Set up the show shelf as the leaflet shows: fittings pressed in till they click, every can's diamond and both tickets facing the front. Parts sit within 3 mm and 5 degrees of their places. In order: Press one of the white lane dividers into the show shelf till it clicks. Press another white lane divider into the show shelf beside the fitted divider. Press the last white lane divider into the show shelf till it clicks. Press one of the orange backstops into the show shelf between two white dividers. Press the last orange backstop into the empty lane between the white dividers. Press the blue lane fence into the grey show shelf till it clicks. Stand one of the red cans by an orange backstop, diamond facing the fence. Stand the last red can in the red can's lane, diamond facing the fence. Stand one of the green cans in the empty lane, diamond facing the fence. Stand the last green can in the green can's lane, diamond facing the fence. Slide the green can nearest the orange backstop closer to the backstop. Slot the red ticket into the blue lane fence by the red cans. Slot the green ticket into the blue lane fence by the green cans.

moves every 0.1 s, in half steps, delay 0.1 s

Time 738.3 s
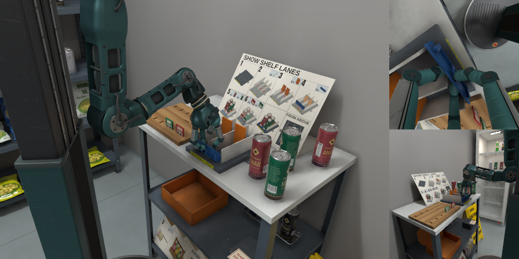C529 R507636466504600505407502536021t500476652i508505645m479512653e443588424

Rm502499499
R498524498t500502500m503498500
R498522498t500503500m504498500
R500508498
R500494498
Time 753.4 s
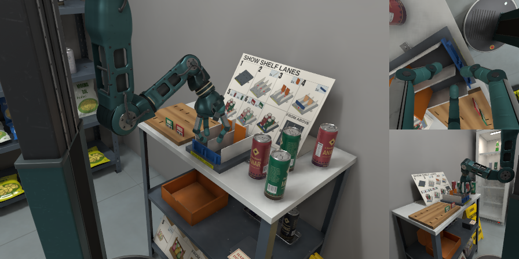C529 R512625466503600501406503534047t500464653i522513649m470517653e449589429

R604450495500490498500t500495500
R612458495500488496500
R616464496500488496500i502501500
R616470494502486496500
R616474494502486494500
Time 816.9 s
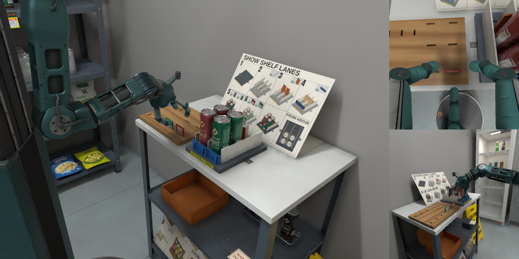C529 R481625500546580538521532408062t500460652i534520652m466520652e409588419

R500528500
hold
R500500500
hold
hold
hold
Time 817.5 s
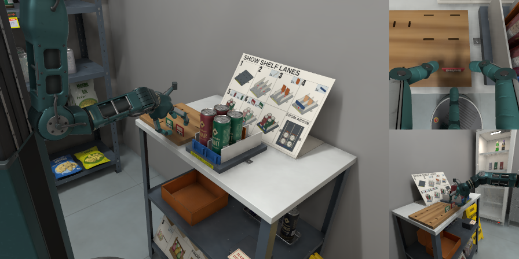C529 R481632500548579539524531408062t500460652i534520652m466520652e408587418

Rt500499500i501501500m505497502
hold
Rm505497502
Rm505497501
Rm505497501
Rm505497501
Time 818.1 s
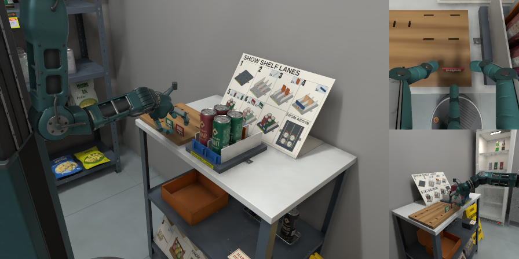C529 R481632500548579539524531408059t500459652i535520652m472516655e408587418

Rm506497501
Rm507496500
Rm508496499
Rm508495498
Rm508495498
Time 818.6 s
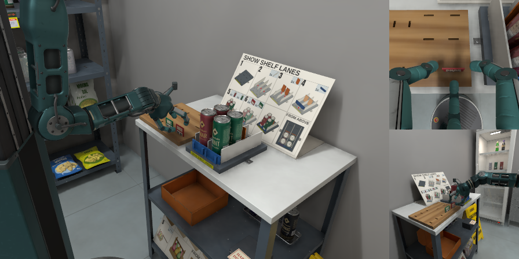C529 R481632500548579539524531408052t500459652i535520652m481511655e408587418

Rm508495498
R500502500
R500516502
R498530504500498500500
R498534502
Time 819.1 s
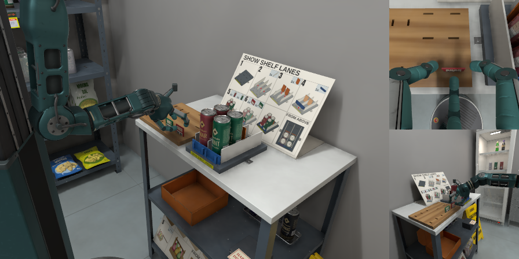C529 R481634500548579539524531408045t500459652i535520652m490506653e408587418

R500530500
R502518500
hold
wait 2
Rt500506500i495497500
hold
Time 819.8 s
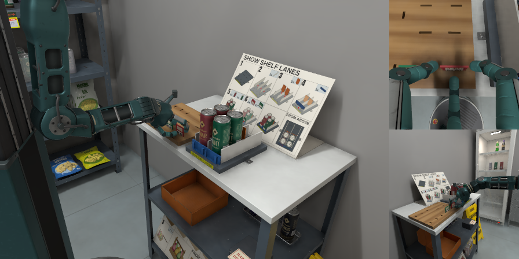C529 R481639500548579539525531408045t500459652i535520652m491505653e409588419

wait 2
Rt500502500i497498500
Rt500503500i496498501
Rt500504500i495497501
Ri495497500
Rt500504499i494497498
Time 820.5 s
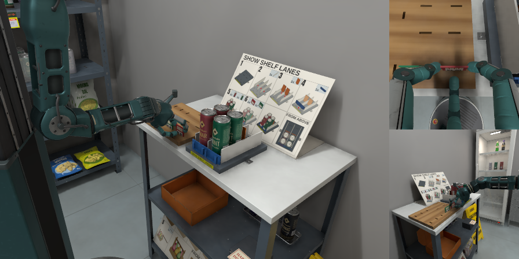C529 R481639500548579539525531408038t500465653i531518654m491505653e409588419

Ri495497498
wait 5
R500502500
hold
hold
R500486500
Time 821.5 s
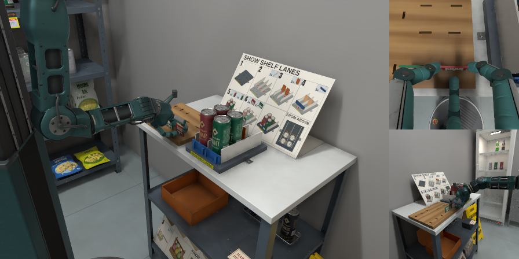C529 R481639500548579539525531408037t500465653i530518653m491505653e409588419

R500468500
R502448498
R503432492
R509416477
R515406459502500500500
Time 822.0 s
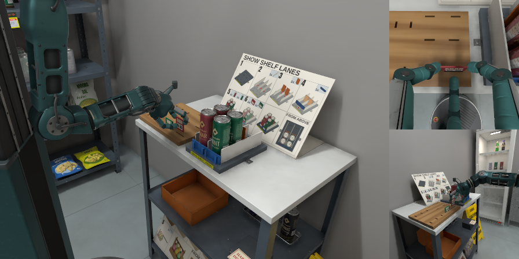C529 R481629500548579539525531408037t500465653i530518653m491505653e408587418

R524416436
R531434420
R536456413500500498500
R539480417
R540508431
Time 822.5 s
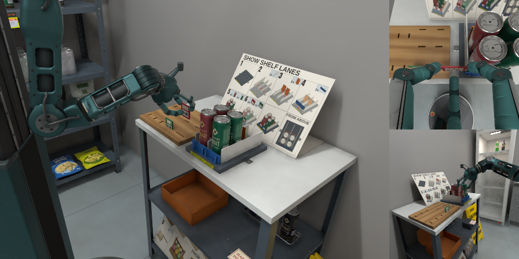C529 R488609482548578540525532409037t500465653i530518653m491505653e404587423

R536532445
R530558462500502498500
R518572477
R507564487500500500500
R502546494
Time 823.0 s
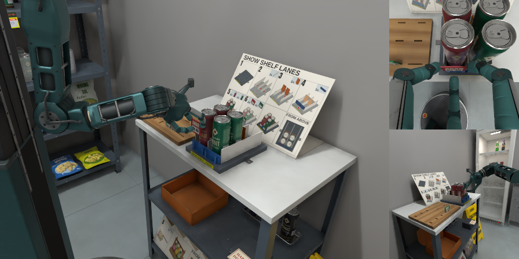C529 R496619468549577541525532409037t500465653i530518653m491505653e407588428

R500526500
hold
R500500500
hold
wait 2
R504502502504498504500
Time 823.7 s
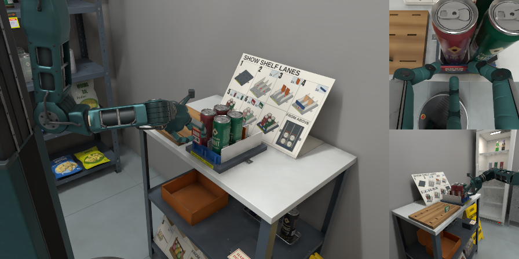C529 R496626468549577541525532409037t500465653i530518653m491505653e407588428

R508504501509494507500
R510506501511492509500
R512508501511494509500
R508508501506496506500
R504506502
